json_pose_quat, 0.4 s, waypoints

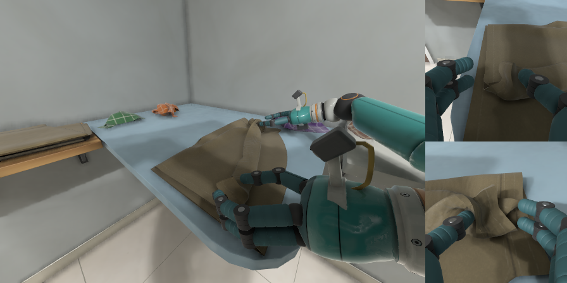R 724 -209 5, 60 72 -36, 76 -65 -2, 49, tips 0 -34 145, 12 32 146, -12 33 146. L 358 -39 10, 60 72 -35, 76 -64 0, 51, tips 0 34 146, 12 -33 147, -12 -33 147. Base. Head 0 25. Camera 194 0 168, 91 0 -42, 0 -100 0
{"right": {"position": [0.724, -0.209, 0.005], "rotation": [0.244, -0.750, -0.343, -0.510], "gripper": 0.049, "thumb": [0.000, -0.034, 0.145], "index": [0.012, 0.032, 0.146], "middle": [-0.012, 0.033, 0.146]}, "left": {"position": [0.358, -0.039, 0.010], "rotation": [0.242, -0.745, -0.345, -0.517], "gripper": 0.051, "thumb": [0.000, 0.034, 0.146], "index": [0.012, -0.033, 0.147], "middle": [-0.012, -0.033, 0.147]}, "base": [0.000, 0.000, 0.000], "head": [-0.001, 0.437]}

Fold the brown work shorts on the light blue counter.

{"right": {"position": [0.701, -0.232, 0.031], "rotation": [0.205, -0.791, -0.371, -0.442], "gripper": 0.050, "thumb": [0.000, -0.035, 0.145], "index": [0.012, 0.033, 0.146], "middle": [-0.012, 0.033, 0.147]}, "left": {"position": [0.347, -0.052, 0.036], "rotation": [0.202, -0.795, -0.372, -0.434], "thumb": [0.000, 0.035, 0.146], "middle": [-0.012, -0.034, 0.147]}, "base": [0.000, 0.000, -0.001], "head": [0.001, 0.437]}
